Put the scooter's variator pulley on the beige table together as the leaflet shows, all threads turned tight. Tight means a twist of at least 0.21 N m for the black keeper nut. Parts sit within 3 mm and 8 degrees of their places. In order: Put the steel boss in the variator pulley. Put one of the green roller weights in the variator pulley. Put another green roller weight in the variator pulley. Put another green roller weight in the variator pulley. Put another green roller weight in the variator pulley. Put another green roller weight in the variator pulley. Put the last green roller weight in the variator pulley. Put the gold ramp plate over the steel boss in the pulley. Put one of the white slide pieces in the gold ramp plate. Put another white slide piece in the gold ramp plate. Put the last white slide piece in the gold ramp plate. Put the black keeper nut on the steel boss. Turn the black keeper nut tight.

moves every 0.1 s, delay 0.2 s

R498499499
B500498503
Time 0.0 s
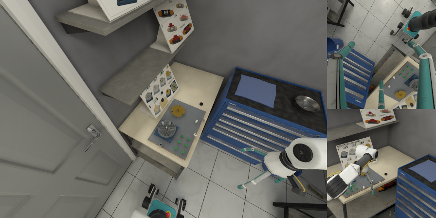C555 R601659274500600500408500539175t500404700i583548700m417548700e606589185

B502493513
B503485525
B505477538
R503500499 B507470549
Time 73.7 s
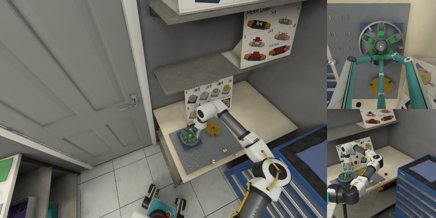C555 R558713345501600501515499599013t500486699i512507700m490506699e607642271

Rt500498499i502500499m498501499
Rt500497500i502501500m497502500
Ri502501500
Ri503502500m497502501
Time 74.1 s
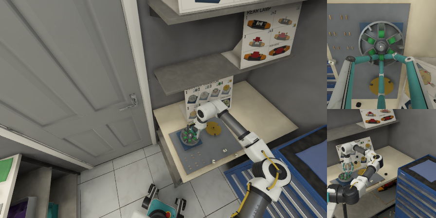C555 R558713345501600501515499599019t500483698i514508700m488507698e607642271

R498494500i502501500m497502500
R499485500i501501500m496502500
R499473500
R499463499
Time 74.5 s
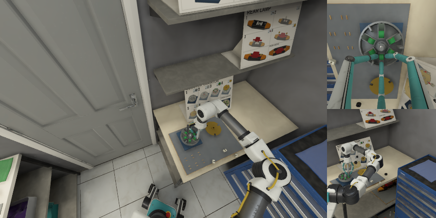C555 R558712345501600501515499599024t500482699i517509699m485509699e607642271

R498465499m500500501
R498475499t500499501
hold
hold
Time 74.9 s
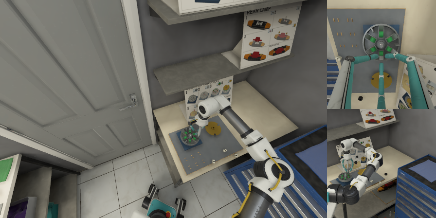C555 R558702345501600501515499599025t500482699i517510700m483509699e606637271

hold
hold
hold
R505496502500503500500t500495500i504503500m495503500
R512493504500508500500t500489500i509505500m490506500e502497497
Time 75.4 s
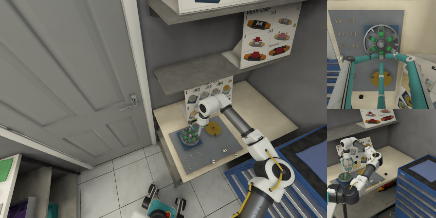C555 R557701345501600501515499599025t500481700i517510700m484509700e606637270

R527495510500517500500t500485500i513507500m487508500e503496496
R541499515500526500500t500484500i515508500m486508500e505500495
R553503520500534500500t500484500i515509500m486508500
R560506523500539500500t500484500i515509500m485509500
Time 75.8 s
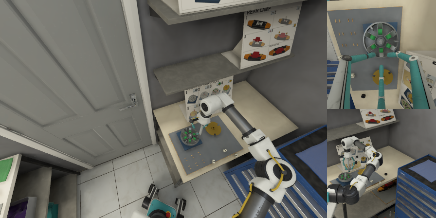C555 R563700347500600500526499597053t500466700i528516700m472516700e607636269

R563507524500541500500t500484500i514509500m485509500
R563509524500540500500t500484500i514508500m485509500
R557519522500536499500t500484500i514508500m486508500
R548531518501531499500t500488500i511506500m489506500
